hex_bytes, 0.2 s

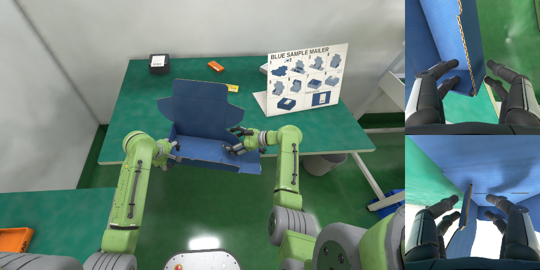R 119 683 479, -73 59 34, -36 8 -93, 50, tips 18 -33 147, 18 33 147, -18 33 147, -18 -33 147. L -132 672 399, 19 89 41, -36 45 -82, 51, tips 18 34 146, 18 -33 146, -18 -33 147, -18 33 146. Base. Camera 724, 0 80 60, 100 0 0

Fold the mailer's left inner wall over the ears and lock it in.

78685186B7E77EF8239AA800800800800800800800800800800800800800800800800800800995800800800800800800800800800800800800800800800
